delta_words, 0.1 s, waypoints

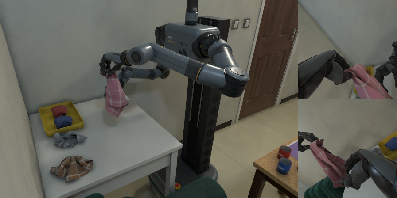R -167 495 1016, 47 7 -88, -88 -1 -47, 37, tips 17 20 124, 26 73 125, 6 73 125, -15 73 121. L -181 332 927, -45 85 28, 71 53 -46, 0, tips 16 -42 122, 24 -54 124, 6 -55 124, -13 -49 121. Base. Camera 1477, 0 46 89, 100 0 0

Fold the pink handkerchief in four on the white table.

R right 1 up 1 near 4 close 4t500504500i500496500m500496500r500496500 L down 1 near 1 tipaway 0t506468483i498520490m500511494r500500500 B500500500
